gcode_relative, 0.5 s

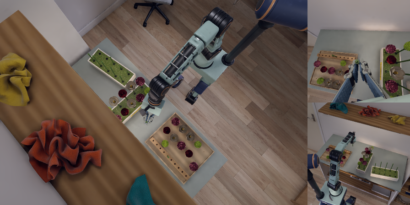R 621 11 345, 48 14 -86, 28 -96 0, 7. Base. Camera 647 80 1260, -13 -12 -98, -66 75 0

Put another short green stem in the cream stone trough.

G91 G1 X-26.2 Y-109.3 Z33.3 A-0.1 B0.2 C-7.6 S0.0
